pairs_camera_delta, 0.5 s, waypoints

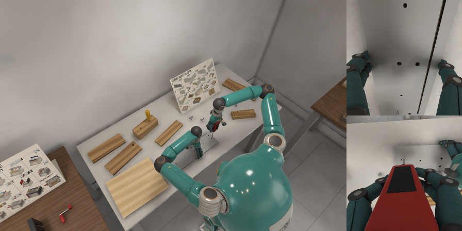R 268 75 1460, 2 60 80, -79 50 -36, 35, tips 0 -27 144, 12 25 146, -12 26 146. L 142 239 1546, 0 59 80, -60 -65 48, 120, tips 0 71 147, 12 -66 147, -12 -66 147. Base. Camera 1403, -2 -60 -80

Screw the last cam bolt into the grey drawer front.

R: position x=+0 y=+1 z=+3 rotation rx=+0.0 ry=+0.2 rz=-0.1 grip=-15 thumb thumb_x=+0 thumb_y=+43 thumb_z=-25 index index_x=+0 index_y=-35 index_z=-17 middle middle_x=+0 middle_y=-35 middle_z=-15 | L: position x=+0 y=+2 z=+1 rotation rx=-0.7 ry=+0.4 rz=+0.0 grip=-15 thumb thumb_x=+0 thumb_y=-53 thumb_z=+2 index index_x=+0 index_y=+44 index_z=+1 middle middle_x=+0 middle_y=+44 middle_z=+1 | base forward=+0 left=+0 turn_left=+0.0
